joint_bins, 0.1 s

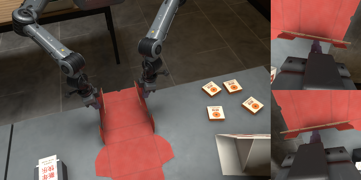R joints 94 21 -115 67 -61 20 50, 604 -142 962, 0 19 -98, 100 0 0, 0. L joints 94 15 -115 64 -61 20 53, 605 100 962, -1 -19 -98, -100 1 0, 0. Torso joints 479. Base. Camera 1281 -35 1861, -62 8 -78, 22 97 -8

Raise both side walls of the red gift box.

128 127 128 127 128 128 128 1 128 126 127 126 129 129 129 1 128 128 128 128
